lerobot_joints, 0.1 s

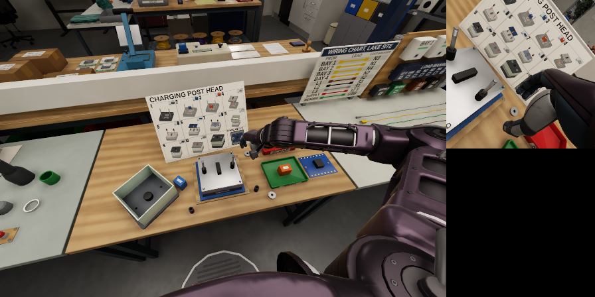R joints 76 66 -93 125 45 -56 56, 458 -189 170, 1 0 -100, 96 28 0, 48, tips 13 9 104, 20 70 105, 5 70 105, -8 34 55, -18 33 50. Torso joints 727. Base. Head -13 52. Camera 124 -20 642, 61 -13 -78, -22 -98 0
{"j1.pos": 76.0, "j2.pos": 66.3, "j3.pos": -93.5, "j4.pos": 124.9, "j5.pos": 45.0, "j6.pos": -55.7, "j7.pos": 56.0, "grip.pos": 60, "thumb_x.pos": 12.8, "thumb_y.pos": 9.0, "thumb_z.pos": 104.4, "index_x.pos": 19.5, "index_y.pos": 69.6, "index_z.pos": 105.3, "middle_x.pos": 4.9, "middle_y.pos": 69.7, "middle_z.pos": 105.4, "ring_x.pos": -8.0, "ring_y.pos": 34.1, "ring_z.pos": 55.5, "little_x.pos": -18.1, "little_y.pos": 33.2, "little_z.pos": 49.5, "t1.pos": 727.3, "forward.pos": 0.0, "left.pos": 0.0, "turn_left.pos": 0.0, "pan.pos": -12.7, "tilt.pos": 51.5}

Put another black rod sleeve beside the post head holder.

{"j1.pos": 73.2, "j2.pos": 58.2, "j3.pos": -93.1, "j4.pos": 123.9, "j5.pos": 40.5, "j6.pos": -58.6, "j7.pos": 60.0, "grip.pos": 60, "thumb_x.pos": 12.9, "thumb_y.pos": 9.0, "thumb_z.pos": 104.4, "index_x.pos": 19.5, "index_y.pos": 70.1, "index_z.pos": 105.3, "middle_x.pos": 4.9, "middle_y.pos": 70.2, "middle_z.pos": 105.4, "ring_x.pos": -8.0, "ring_y.pos": 34.2, "ring_z.pos": 55.0, "little_x.pos": -18.0, "little_y.pos": 33.2, "little_z.pos": 49.5, "t1.pos": 727.3, "forward.pos": 0.1, "left.pos": -0.1, "turn_left.pos": 0.0, "pan.pos": -12.6, "tilt.pos": 51.5}
